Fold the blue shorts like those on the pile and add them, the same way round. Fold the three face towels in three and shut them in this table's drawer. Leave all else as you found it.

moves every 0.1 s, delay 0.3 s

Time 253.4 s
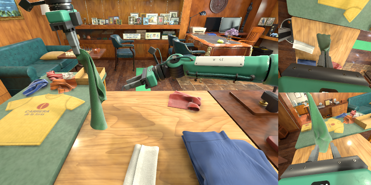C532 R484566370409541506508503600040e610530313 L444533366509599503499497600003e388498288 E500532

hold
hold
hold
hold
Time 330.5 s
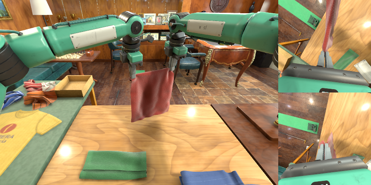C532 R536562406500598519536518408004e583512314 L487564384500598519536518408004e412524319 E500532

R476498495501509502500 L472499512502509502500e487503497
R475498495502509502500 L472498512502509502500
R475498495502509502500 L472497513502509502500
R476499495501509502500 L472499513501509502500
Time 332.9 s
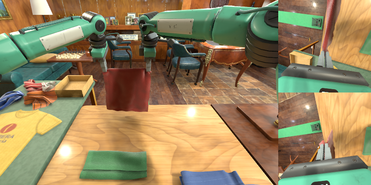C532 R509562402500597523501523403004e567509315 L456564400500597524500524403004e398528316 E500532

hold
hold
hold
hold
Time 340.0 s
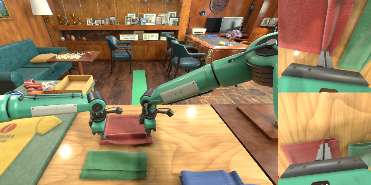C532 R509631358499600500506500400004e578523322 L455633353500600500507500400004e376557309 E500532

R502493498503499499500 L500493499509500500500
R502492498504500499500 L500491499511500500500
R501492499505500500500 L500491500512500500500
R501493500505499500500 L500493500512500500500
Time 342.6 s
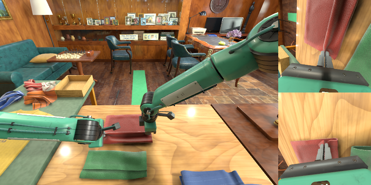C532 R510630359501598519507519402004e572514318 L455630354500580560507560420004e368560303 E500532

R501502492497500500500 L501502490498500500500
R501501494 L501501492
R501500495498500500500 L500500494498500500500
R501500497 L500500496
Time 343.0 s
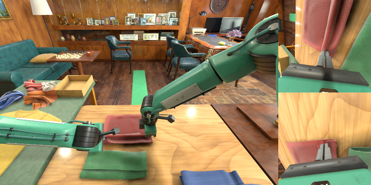C532 R510632356500599516507516401004e572515318 L455632351500580560507560420004e368561303 E500532

hold
hold
hold
R502499499500500500510 L500499499497500501490
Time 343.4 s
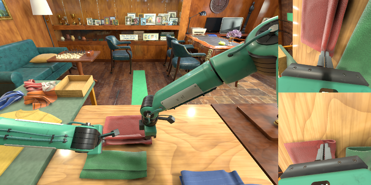C532 R510632355500599514507514401004e573515318 L455632349500581559507559419004e367561302 E500532

R502499500499500500507 L500499500495500501510
R501499502498500500500 L501498502492500500507
R500499503497500501508 L501499503488500500513e505489504
R500499503497500501500 L501499503487500500500
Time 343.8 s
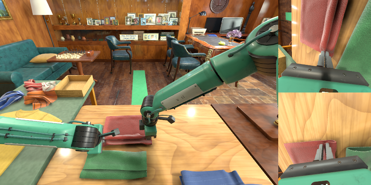C532 R510632355500599513507513401011e573516319 L455632350499584554507554416014e368560303 E500532

R501499504497500500508 L501499504488500500514
R501500504497500500500 L501499504488500500500
R500500505498500500508 L501499504489500500508
R500499505498500500500 L501499505489500500500
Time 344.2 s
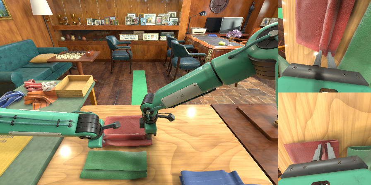C532 R510632357500600509507509401026e575519320 L455633351500592540507540409026e369557304 E500532

R500498504498500500508 L500500505490500500508
R501499504497500500500 L500500505490500500500
R501500505497500500508 L500500504490500500508
R500500505 L500500505491500500500
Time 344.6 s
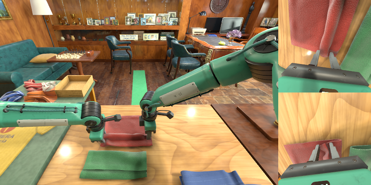C532 R510632359500600504507504400042e576521321 L455633354500597522507522403042e372556306 E500532

R500499504499500500504 L500501505492500500504
R500499503499500500500 L501501504493500500500
R500500502499500500500 L501500502495500500500
L500500501497500500500
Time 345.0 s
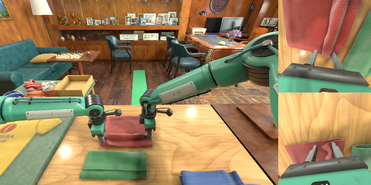C532 R510632361500600502507502400054e576524322 L454633356500599510507510401054e374556308 E500532

R501499500
L501499499
hold
R500499499
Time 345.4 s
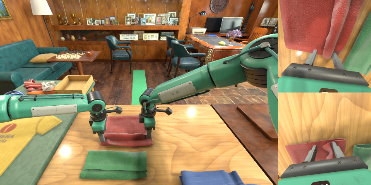C532 R510633362500600501507501400054e576525322 L454634357500600505507505400054e376557309 E500532

hold
hold
hold
R500499500
hold
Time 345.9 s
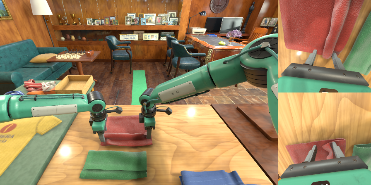C532 R509632362500600501507501400054e576525322 L454634357500600505507505400054e376557309 E500532

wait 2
R501496498 L500496499
R501492498 L500492498499500500500e502494501
R501487499499500501500 L500487498497500500500
R501485499 L500484498497499500500
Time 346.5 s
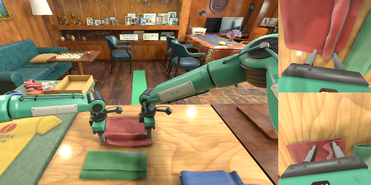C532 R509631362500600501507501400054e576525322 L454633357500600505507505400054e376557309 E500532

R502484500500500502500 L499483499498500498500
R502483500500500504497 L498483500498500496497
R504484501500500507500 L496485503499500494500
R506487503500500508500 L495487506500500493500
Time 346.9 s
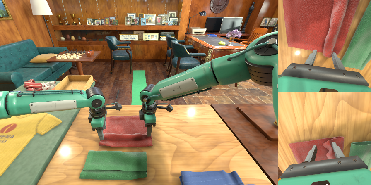C532 R510626363498600500507500400054e578522321 L454627356502600501507501400054e375554309 E500532

R508490505500500507500 L494488507500500493500
R508490505500500507500 L492489507500500493500
R509490505500500506500 L491490508500500494500
R509491505500500506500 L492491508500500494500
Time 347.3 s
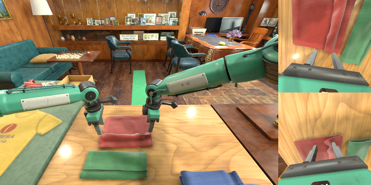C532 R512621364489599500507501400051e587522319 L452622359511599500507499400051e371554305 E500532

R507493505500500505500 L494492506500500496500
R506495503500500503500 L495494504500500497500
R503496501
hold
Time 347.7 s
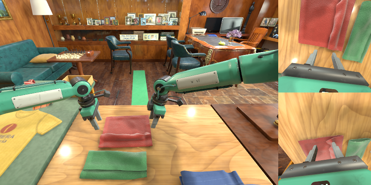C532 R515617367479598500507501400051e595524317 L448618363519598500507499400051e367555302 E500532

L501499499
R501499499
hold
hold
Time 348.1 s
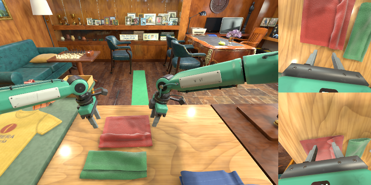C532 R516617367479598500507501400051e596524317 L447618363520598500507499400051e367556301 E500532

R501499499
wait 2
B499500500
B491501500
B477503500
L500497496501500500500 B467505500
B467505500
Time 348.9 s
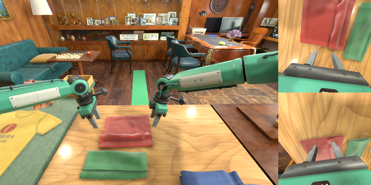C533 R516617367479598499507501400051e596524315 L447618363520598500507498400051e367555300 E500532

B478503500
hold
R502505505
hold
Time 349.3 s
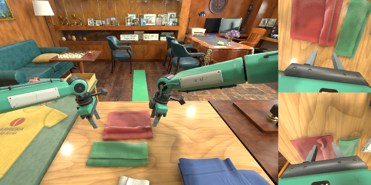C532 R516616368479598500507502400051e597524319 L447617364520598501507500400051e367556304 E500532

hold
hold
hold
hold
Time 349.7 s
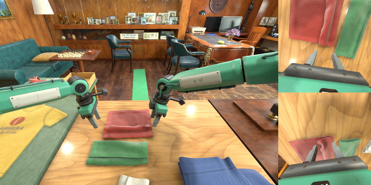C532 R516617367479598499507501400051e596524316 L447618363520598500507499400051e367555301 E500532

hold
hold
hold
R500499497501500499497 L503499498501500501497
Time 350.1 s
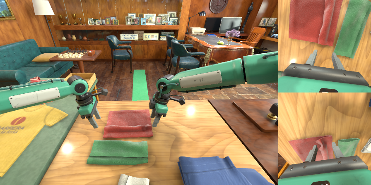C532 R516617367479598500507501400051e596524317 L447618363520598500507499400051e367555301 E500532

R499500496501501497500 L506501497501500503500
R497501493501501495497 L509502495502501505500
R496502491502501494496 L511502494502501506496
R496503491503502493497 L512503494502501507500
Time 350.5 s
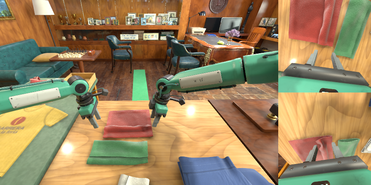C532 R516617367481598501506502400048e595523317 L449618363518598501507500400048e368555302 E500532

R497503492503502492496 L513504494503502508496
R497505493503502491496 L511505494503502509500
R497506494503502491496 L510507494503502509496
R497509494502502494500 L508509495502501506500
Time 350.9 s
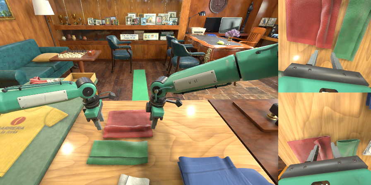C532 R514619363493600505504505400040e587518317 L454621360507600505504505400040e372553306 E500532

R497511495 L506511496
R498511497500500500500 L504510497
R499508498 L503507498
L501504498
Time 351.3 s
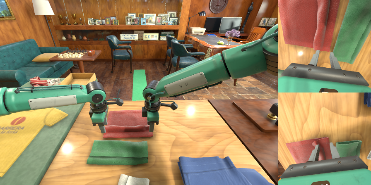C532 R512623361500600507502507400036e580516318 L457624359500600507502507400036e377553310 E500532

R501500499
L500499499
hold
hold
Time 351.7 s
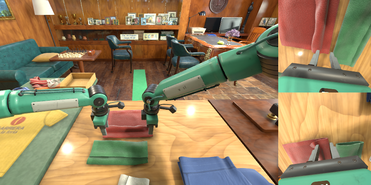C532 R512625361500600507502507400036e579517318 L457627358500600507502507400036e377554310 E500532

R500501500 L501501499
R499503500 L501503498
R499505500500499500500 L501505498500499500500
R499507500 L501507498e501501501
R499508500500499500500 L501508498501499500500
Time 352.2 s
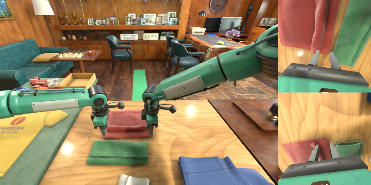C532 R512626361500600507503507400036e578518319 L457628358500600507503507400036e377555310 E500532

R500508500 L501508498
R500508500 L500508498500499500500
R500508499 L500507499
R500507499 L500506500
